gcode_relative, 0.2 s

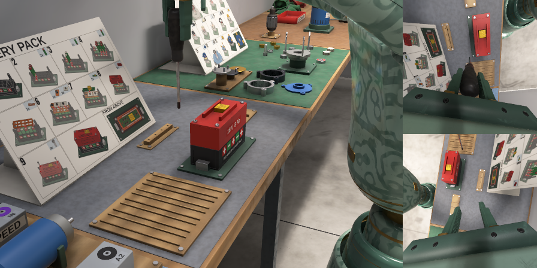R 533 -211 287, 0 42 -91, 100 0 0, 42. L 536 60 280, 0 0 -100, -74 67 0, 33. Base. Camera 426 915 467, 7 -90 -42, -100 -7 0

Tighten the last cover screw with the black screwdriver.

T2 G91 G1 X-14.3 Y6.2 Z0.0 A0.0 B-0.2 C23.4 S23.5
